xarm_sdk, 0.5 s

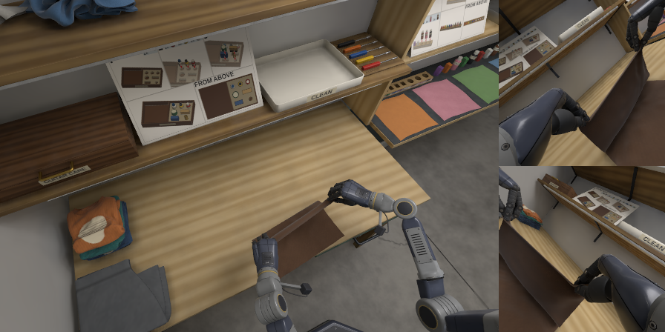R 616 -129 172, 46 31 -83, 68 47 55, 0, tips 15 43 125, 22 51 126, 6 50 126, -13 47 122, -27 49 109. L 565 158 159, 46 -19 -87, -80 33 -50, 0, tips 11 -48 124, 21 -49 125, 2 -55 127, -13 -47 122, -27 -49 110. Base. Camera 338 322 1063, 50 -22 -84, -42 -91 -1
right.set_servo_cartesian([615.8, -128.8, 171.5, 146.4, 0.1, 124.7])
right.set_gripper_position(0)
right.move_thumb(15.3, 42.8, 124.8)
right.move_index(21.7, 50.6, 125.8)
right.move_middle(6.5, 50.1, 125.6)
right.move_ring(-12.5, 47.1, 122.0)
right.move_little(-27.1, 49.3, 109.5)
left.set_servo_cartesian([565.3, 157.9, 158.7, -150.0, 0.0, -112.7])
left.set_gripper_position(0)
left.move_thumb(10.8, -47.7, 123.9)
left.move_index(21.4, -48.7, 125.1)
left.move_middle(2.0, -55.1, 127.2)
left.move_ring(-12.9, -46.8, 121.9)
left.move_little(-27.2, -49.4, 109.6)
base.move(0.0, 0.0, 0.0)

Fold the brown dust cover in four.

right.set_servo_cartesian([668.8, -122.5, 180.5, 151.1, 0.2, 123.6])
right.move_thumb(19.9, 81.2, 102.9)
right.move_index(18.3, 27.2, 113.9)
right.move_middle(4.9, 39.0, 119.0)
right.move_ring(-12.5, 47.0, 122.0)
right.move_little(-27.0, 49.2, 109.5)
left.set_servo_cartesian([619.2, 169.4, 178.8, -151.6, 0.3, -109.2])
left.move_thumb(20.6, -85.9, 102.5)
left.move_index(18.5, -29.1, 114.8)
left.move_middle(5.0, -38.8, 118.9)
left.move_ring(-12.9, -46.7, 121.9)
left.move_little(-27.1, -49.4, 109.6)
base.move(-0.1, 0.1, 0.0)
